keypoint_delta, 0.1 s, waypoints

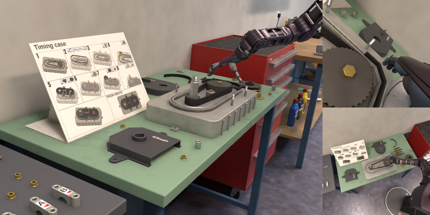R 283 363 1419, 0 100 0, -85 0 52, 81, tips 13 -29 91, 18 108 92, 4 108 92, -11 109 89, -26 104 71. Base. Camera 455, 2 33 94, 100 -7 0

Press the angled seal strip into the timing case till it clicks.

R500506501499500497499499497t500500500i500500500m500500500r500500500l500500500 B500500500
